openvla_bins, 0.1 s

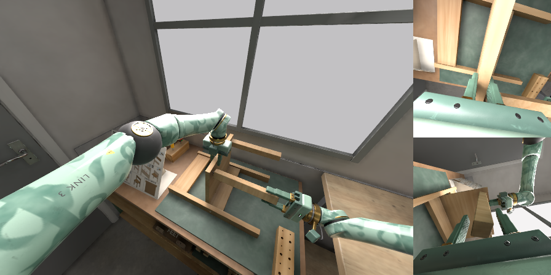R 225 213 509, -89 -28 37, -2 -77 -63, 60. L 43 109 626, 0 81 59, 89 28 -37, 20. Base. Head 3 36. Camera 734, 0 -80 -59

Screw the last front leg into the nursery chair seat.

128 128 128 167 139 112 138 128 128 128 128 128 128 0 128 128 128 128 128
